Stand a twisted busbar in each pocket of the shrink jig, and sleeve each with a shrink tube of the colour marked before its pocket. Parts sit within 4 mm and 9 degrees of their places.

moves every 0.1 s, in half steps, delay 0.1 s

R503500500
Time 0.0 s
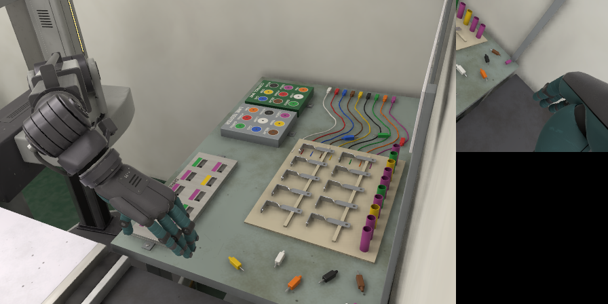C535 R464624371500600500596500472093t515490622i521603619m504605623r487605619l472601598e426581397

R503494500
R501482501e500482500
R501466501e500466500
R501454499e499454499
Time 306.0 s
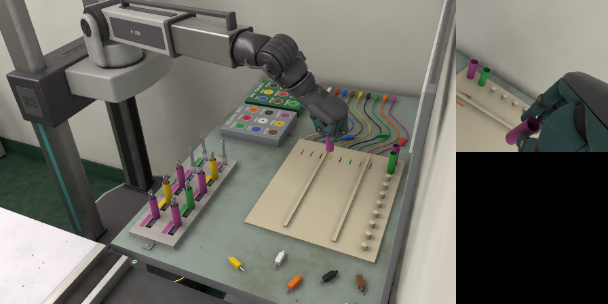C535 R543638459508599515589500455011t516534622i523562623m505557623r492528564l483531557e496590478

R401490498514500495500
R401494498514500495500
R401498495514500495500
R401502495514500495500
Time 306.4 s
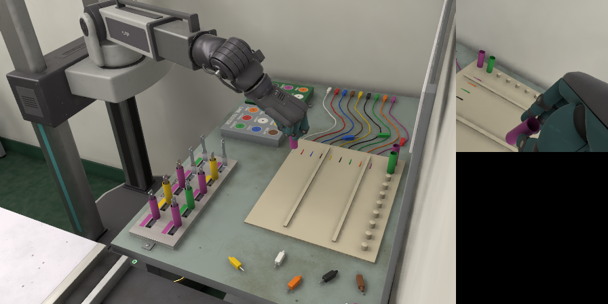C535 R519636458513596525589500455011t516534622i523562623m505557623r492529564l483531557e474590476

R402502497514498495500
R407502497514498495500
R421502498511500496500
R440502497508500499500
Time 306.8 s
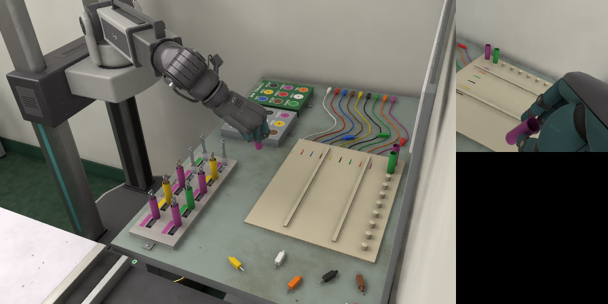C535 R500636459517593533589500455011t515534622i523562623m505557623r492529564l483531557e455592474

R460502497506498499500t499509497i500497499m501496498
R477502498t499507497
R491502498502500501500i500498499m500497498
hold
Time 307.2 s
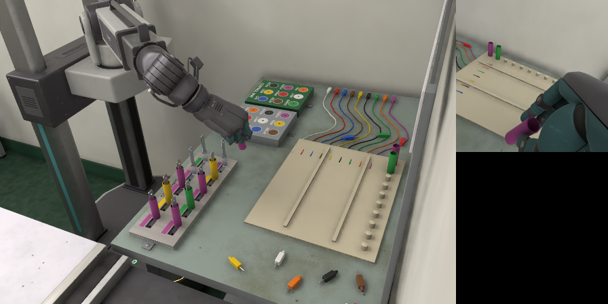C535 R495636458517592535589500455011t515534622i524562623m506558623r492529564l483531557e450593472

hold
hold
R500500500
B499500500
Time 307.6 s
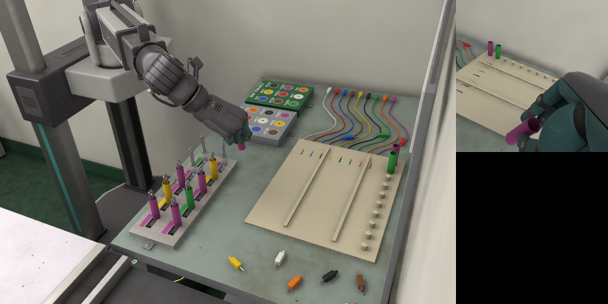C535 R495636458517592535589501455011t514534621i524562623m506558622r492529564l483531557e450592472

B492499500
Rt501507498m500496499l501500501 B478497500
B463496500
B452495500
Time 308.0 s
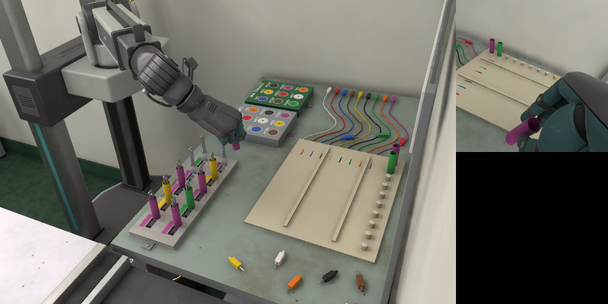C535 R488637461516592535590501455011t515534622i524562623m506558623r492529564l483531557e441592476

B447494500
B447494500
B452495500
B463496500
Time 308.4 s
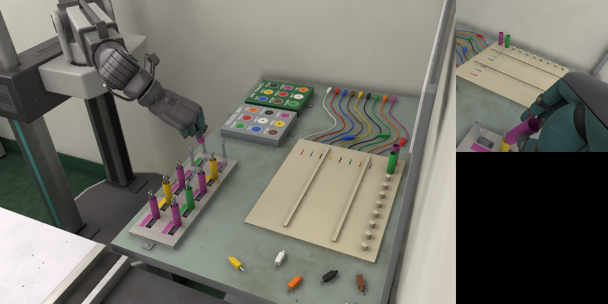C535 R465636470517592535589500455011t515534622i524562623m506558623r493529564l483531557e420592484

B477497500
hold
hold
hold
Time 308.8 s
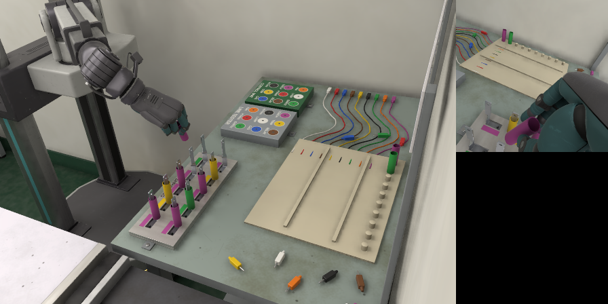C535 R461636471517592535589501455011t515534622i524562623m506558623r493529564l483531557e415593485

hold
hold
hold
hold
